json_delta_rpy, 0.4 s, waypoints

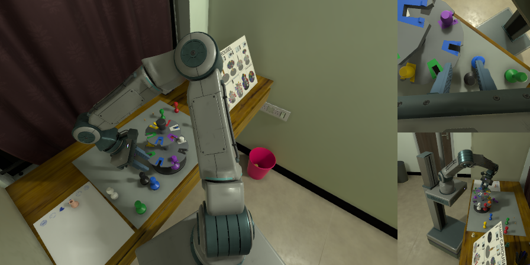R 392 90 128, -23 -45 -87, -89 46 0, 38. Base. Camera -10 110 696, 56 -34 -75, -52 -85 0

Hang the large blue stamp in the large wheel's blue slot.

{"arm": {"position": {"x": -37.5, "y": 1.9, "z": -22.3}, "rotation": {"roll": 0.1, "pitch": 0.2, "yaw": 6.1}}}
